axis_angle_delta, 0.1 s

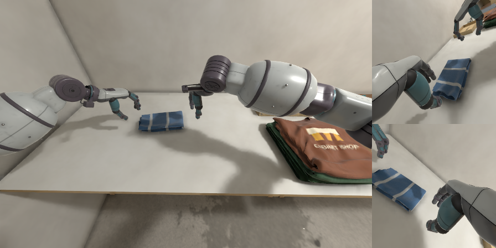R 756 -48 136, 3 0 -100, 98 21 3, 55, tips 21 20 153, 29 96 154, 6 96 155. L 768 278 119, 17 -19 -97, -77 59 -25, 56, tips 21 -20 153, 30 -96 155, 6 -97 154. Base. Head 0 42. Camera 244 0 505, 74 0 -67, 0 -100 0

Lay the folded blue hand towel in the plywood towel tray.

right position: -0.4 0.8 -0.3; rotation: 0.75 0.66 -0.08 0.1; gripper: 5.6; thumb: 0.0 0.0 0.0; index: 0.0 0.0 0.0; middle: 0.0 0.0 0.0
left position: -0.7 -0.5 0.0; rotation: 0.31 0.39 0.86 6.4; gripper: 5.7; thumb: 0.0 0.1 0.0; index: 0.0 0.0 0.0; middle: 0.0 0.1 0.0
base: 0.0 0.0 0.0
head: 0.1 0.0
